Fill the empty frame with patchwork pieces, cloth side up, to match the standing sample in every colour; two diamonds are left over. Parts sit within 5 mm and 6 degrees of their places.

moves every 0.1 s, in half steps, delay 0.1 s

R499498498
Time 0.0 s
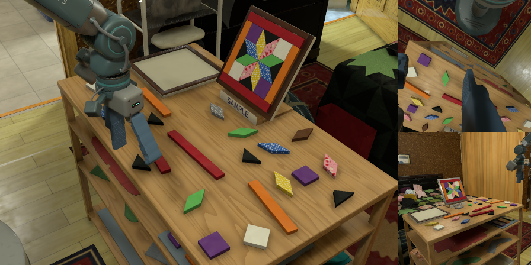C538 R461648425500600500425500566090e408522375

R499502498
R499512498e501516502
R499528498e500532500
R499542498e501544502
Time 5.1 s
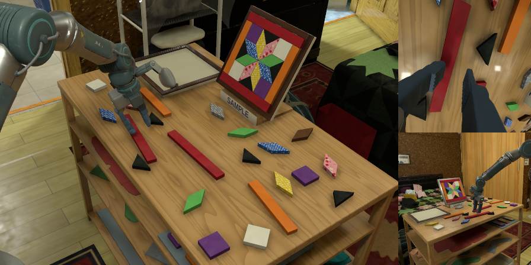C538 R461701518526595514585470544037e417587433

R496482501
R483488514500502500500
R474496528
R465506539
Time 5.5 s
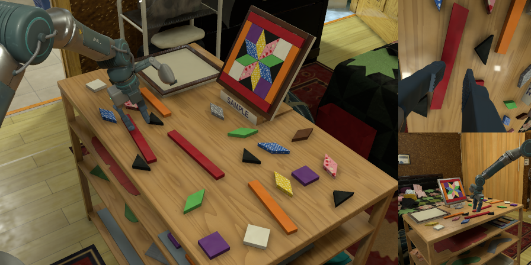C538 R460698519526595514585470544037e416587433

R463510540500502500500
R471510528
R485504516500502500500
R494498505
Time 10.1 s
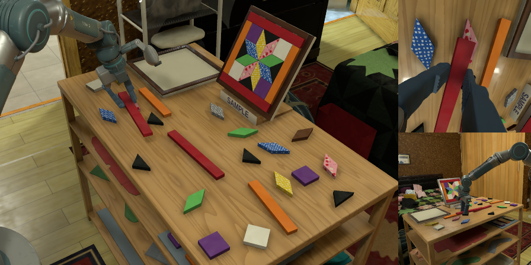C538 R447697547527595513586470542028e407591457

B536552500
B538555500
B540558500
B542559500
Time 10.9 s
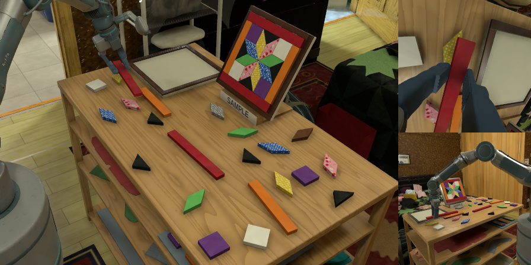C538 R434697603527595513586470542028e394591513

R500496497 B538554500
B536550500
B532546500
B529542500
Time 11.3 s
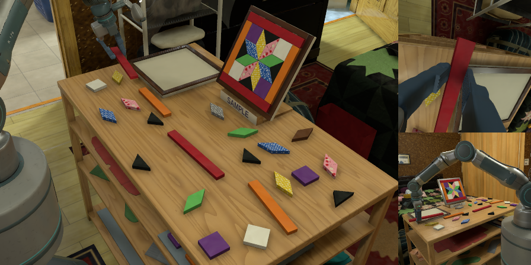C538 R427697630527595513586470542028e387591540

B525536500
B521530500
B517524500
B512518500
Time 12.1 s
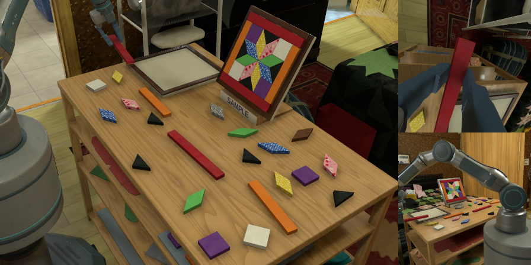C538 R421697655527595513586470542028e381591564

hold
R499494498
R500488497
R505478496
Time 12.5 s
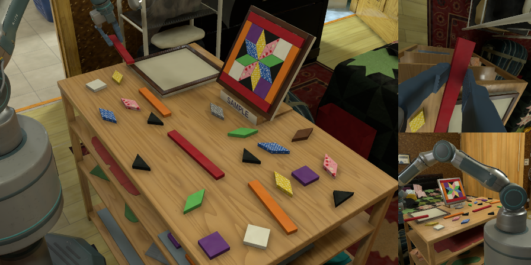C538 R421697655527595513586470542028e381591564

R514474495
R543478494500498500500
R571486494500496500500
R597494490500494500500
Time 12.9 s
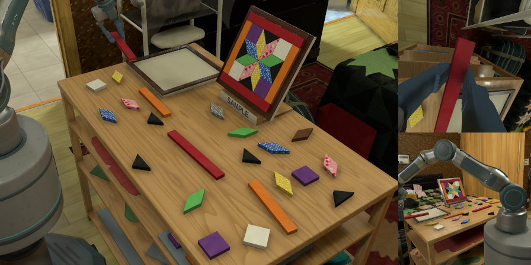C538 R425693654527595513585470543028e383590563

R614496488501494502500
R623496486502494499500
R623498486502494499500
R621504487502492499500
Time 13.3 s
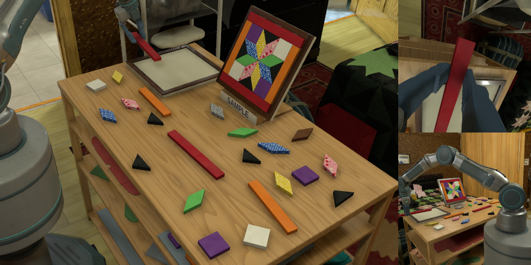C538 R448693652526596514584471547028e395595562

R621510487502492499500
R623516489502494499500
R621520487502494499500
R611520488502494499500
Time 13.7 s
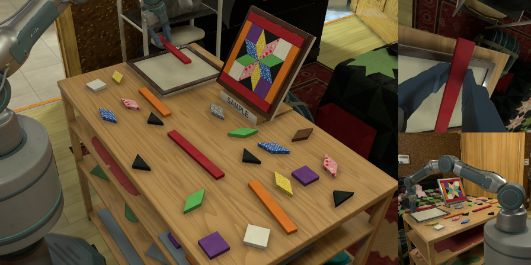C538 R474695650525596516581471551028e409608562

R594516489502494499500
R563508493
R532504494
R509498495
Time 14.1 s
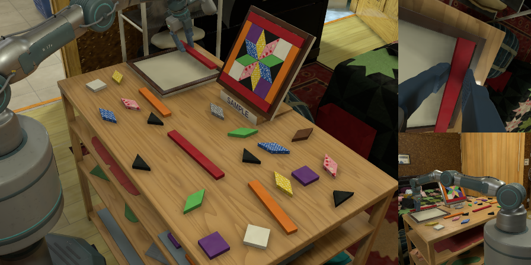C538 R494699649523596517579471554028e421630563

hold
hold
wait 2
R492496497
R490498498501500502500
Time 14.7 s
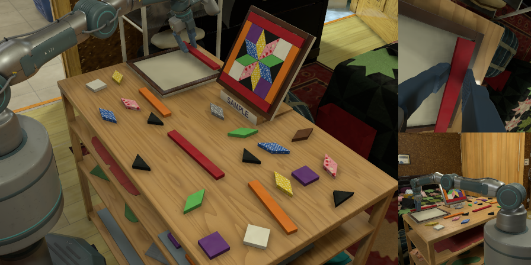C538 R496700649524595517579470554028e421633563

R487500498
R487506498503500503500
R489510496
R493514495
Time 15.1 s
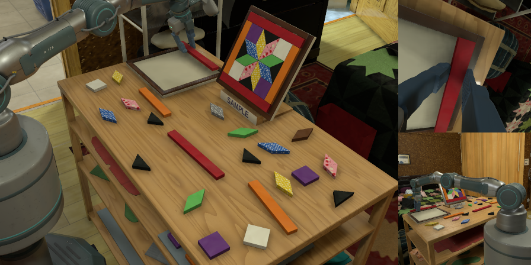C538 R494700649523596518579471553028e421631563

R496514495
R498512494
R501506492
R502500490
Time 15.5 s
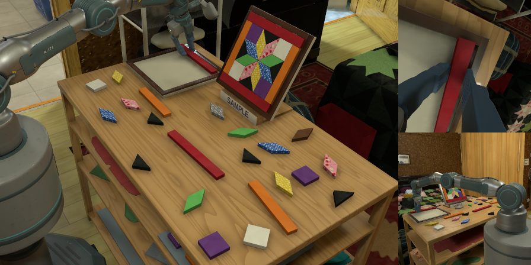C538 R494704649522596519579471553028e421631562

R501498492
R499500493499502498500
R498502494
R498504494497500497500
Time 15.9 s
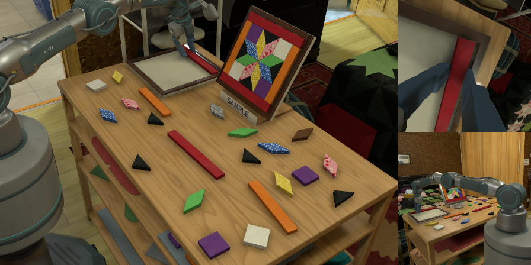C538 R495705649523596518579471553028e421631562

R499502496
R500500497499500498500
hold
hold
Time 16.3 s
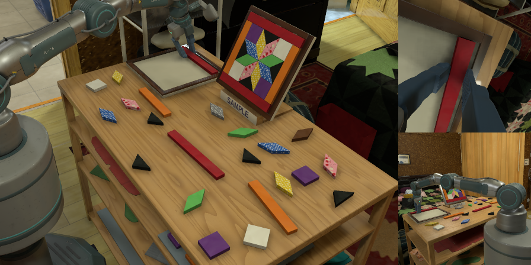C538 R495706649524596517579471553028e421633563

R497498497
R497498497500500500510
R496498495500500500505
hold
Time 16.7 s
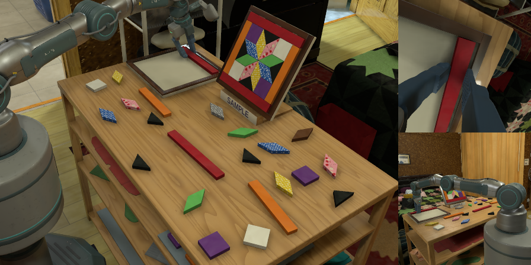C538 R495706649524596516579471553028e421636563

hold
hold
hold
hold
R496496495500500500491
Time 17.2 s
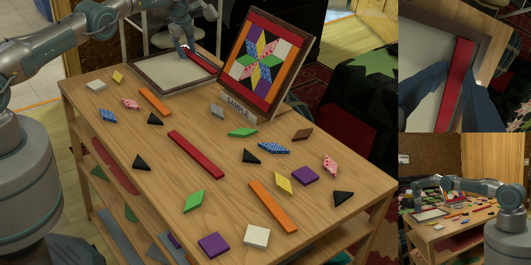C538 R495706649524596516579471553033e421635563

hold
hold
R498496494
R498496494502500499495
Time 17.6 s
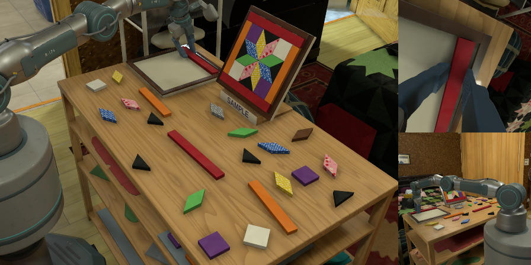C538 R495706649524596516579471553028e421636563

hold
R499496496
R502496499
Re507600505
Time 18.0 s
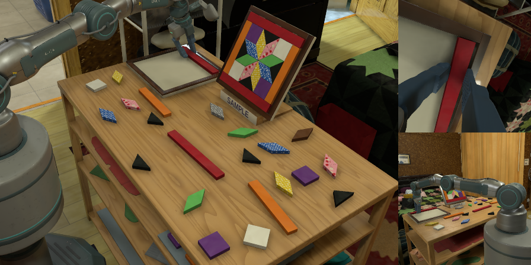C538 R495706649525595517579470553028e421635563

R499498496e504586507
Re504578505
R495502491
hold
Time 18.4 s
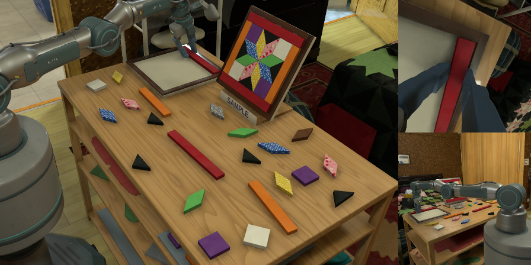C538 R496706650525595517579470553028e422649564

hold
hold
hold
R498496494
R498496494502500499500e500424500
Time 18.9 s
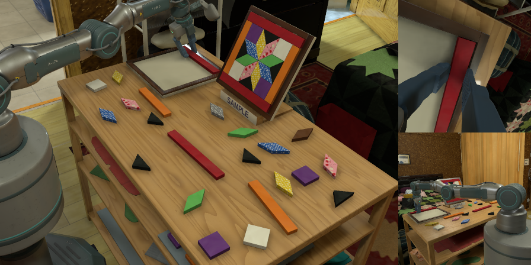C538 R496706650525595517579470553028e422651564

R499494496502500496500
R499494496503500495500
R500498497503500495500
R500496497
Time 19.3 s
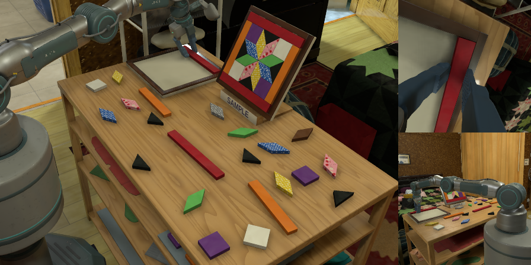C538 R497706650527595518579468553028e421636563

hold
R499496496502500499510
R498496494502500499505
hold
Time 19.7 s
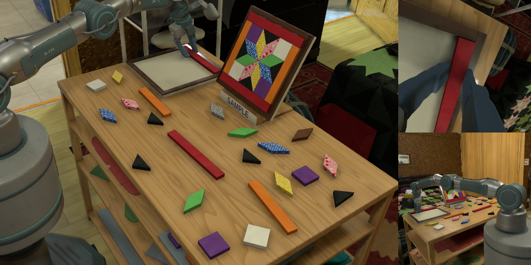C538 R497705650528594519578466552031e421633563

hold
hold
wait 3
R496498495
R493498495
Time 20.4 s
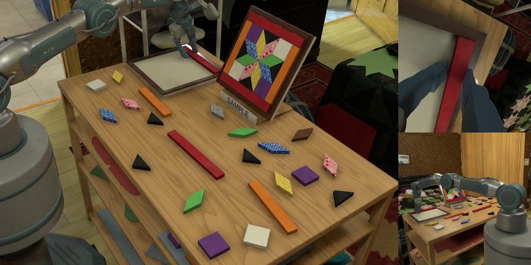C538 R497705650528594519578466552033e421632563

hold
hold
hold
R500498497
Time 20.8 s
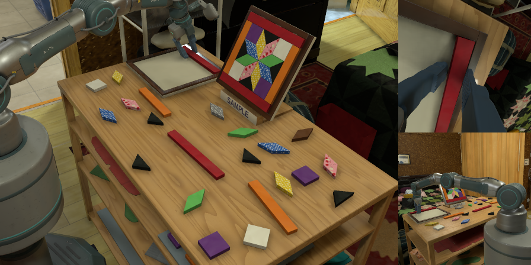C538 R497705650528594519578466552033e421631563

R503498500500500500494
hold
R499500496
hold
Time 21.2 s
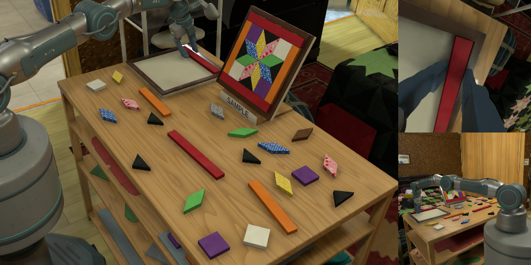C538 R497705651528594519578466553033e421635563

hold
hold
R498498494500500500505
hold
hold
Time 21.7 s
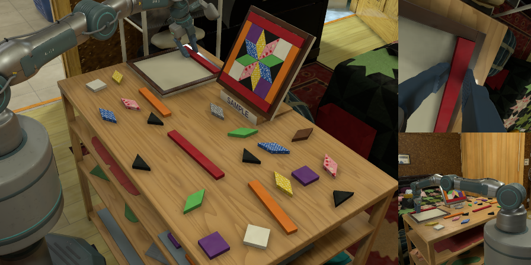C538 R497705651528594519578466553028e421635563

hold
hold
hold
R497492497
R497484497
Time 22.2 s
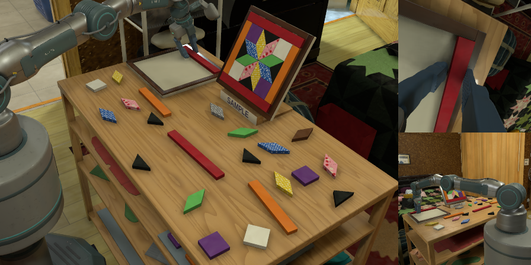C538 R497705650528594519578466553033e421635563

R498462491
R500442479500502500530
R506426452500504500500
R512426423498508501500
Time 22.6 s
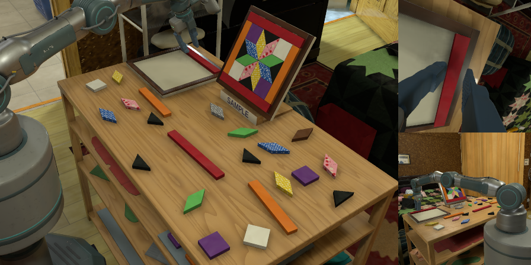C538 R498697648528594519579466552041e421630562

R518436396500510503500
R522458380500512503500
R524478373498514501500
R524490373497514503500
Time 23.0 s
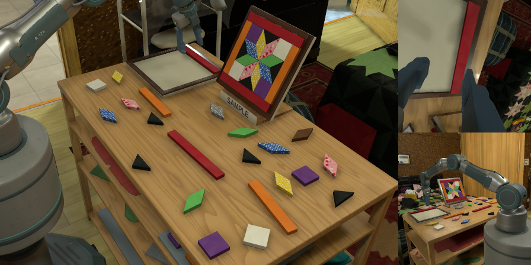C538 R502686626529594517583467546063e421603550

R523496374497514503500
R524498373497514503500
R524496373497514503500
R526498374498514504500
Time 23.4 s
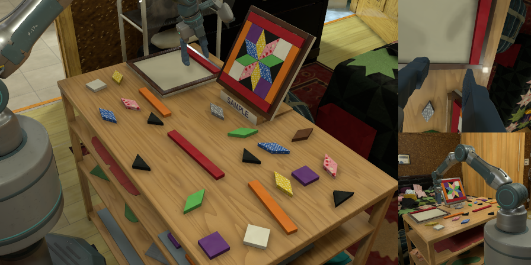C538 R508686600529595513587469537063e421589537

R524498375497514503500
R523498374497514503500
R524496375497514503500
R524496375498514501500
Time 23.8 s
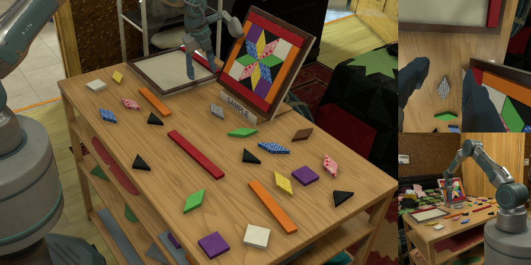C538 R513686573528596509591471529063e423581524

R523498377498514501500
R523496374497514503500
R523496374498514504500
R524496375500514503500
